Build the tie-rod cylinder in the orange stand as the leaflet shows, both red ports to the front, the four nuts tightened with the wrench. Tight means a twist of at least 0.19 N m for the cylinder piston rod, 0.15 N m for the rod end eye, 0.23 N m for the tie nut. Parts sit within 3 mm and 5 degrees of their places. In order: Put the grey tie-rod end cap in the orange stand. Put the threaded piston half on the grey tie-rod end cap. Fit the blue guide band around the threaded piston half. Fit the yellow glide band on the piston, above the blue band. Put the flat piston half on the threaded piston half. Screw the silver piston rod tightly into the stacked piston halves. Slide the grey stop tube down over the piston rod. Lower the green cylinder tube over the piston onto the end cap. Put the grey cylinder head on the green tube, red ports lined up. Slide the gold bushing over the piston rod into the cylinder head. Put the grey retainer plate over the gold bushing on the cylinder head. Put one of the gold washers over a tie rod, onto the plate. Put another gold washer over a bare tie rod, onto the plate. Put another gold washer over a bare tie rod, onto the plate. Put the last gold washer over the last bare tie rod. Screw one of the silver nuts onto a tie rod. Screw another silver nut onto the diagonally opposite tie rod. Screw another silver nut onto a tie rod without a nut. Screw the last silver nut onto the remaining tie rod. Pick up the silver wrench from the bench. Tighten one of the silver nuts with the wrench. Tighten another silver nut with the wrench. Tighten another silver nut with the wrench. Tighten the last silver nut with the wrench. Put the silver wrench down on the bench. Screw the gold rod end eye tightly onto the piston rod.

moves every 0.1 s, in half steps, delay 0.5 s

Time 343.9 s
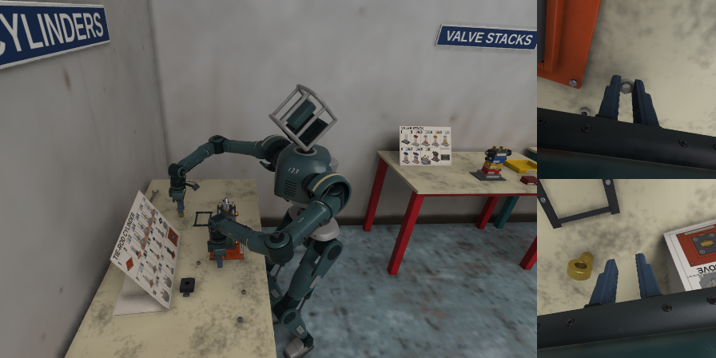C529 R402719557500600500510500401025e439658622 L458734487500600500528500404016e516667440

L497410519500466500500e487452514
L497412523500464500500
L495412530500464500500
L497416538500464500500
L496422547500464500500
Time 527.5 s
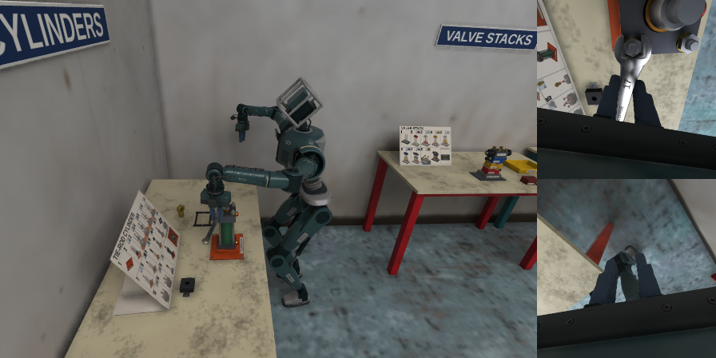C529 R463693727499600501539500592025e518657774 L454691503500600500598500479019e528648515

L500500500501498502500
L502500499501490502500
hold
L500498496500496500500
L500498489
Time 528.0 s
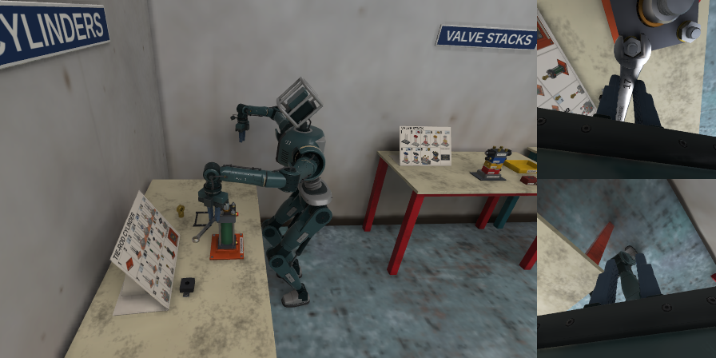C529 R463693727499600501539500592025e518657774 L452691504500600500592500462019e525648516

L497498484
L499500481
L498500479
L499498483e497492503
L497494488498500501500
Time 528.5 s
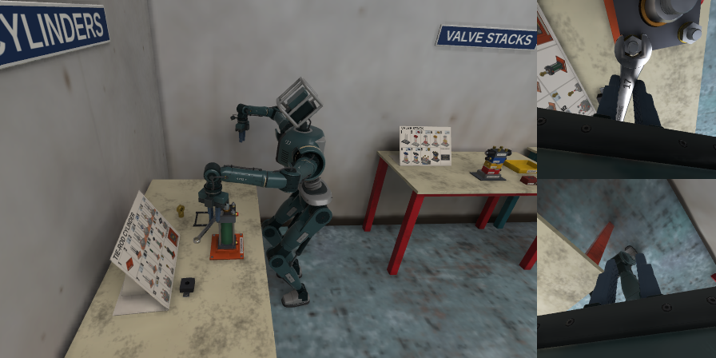C529 R463693727499600501539500592025e518657774 L452691503500600501594500466019e526648516

L498472494498506501500
L496450500498514501500
L478434516500530500500
L457434533499546498500
L443452556497552499500
